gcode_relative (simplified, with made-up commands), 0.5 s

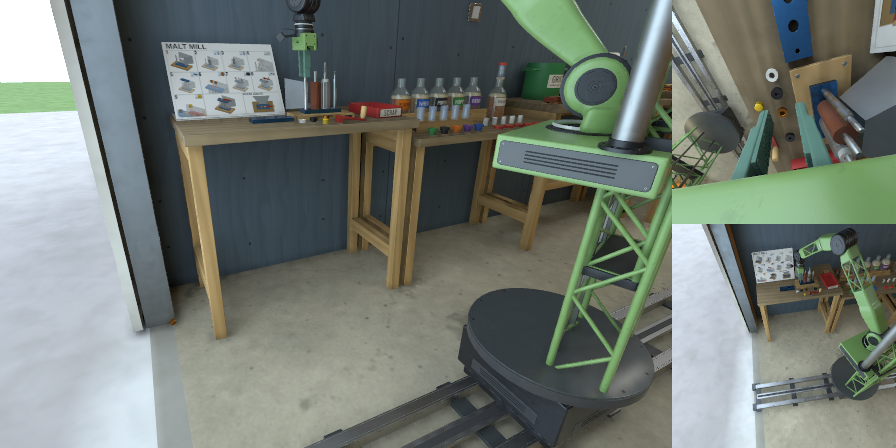R 918 184 953, 1 0 -100, 95 -31 0, 30. Base. Camera -192 1126 1018, 65 -65 -40, -70 -71 1

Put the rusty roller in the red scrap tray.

G91 G1 X45.2 Y-82.0 Z34.1 A0.0 B0.0 C0.0 S27.9
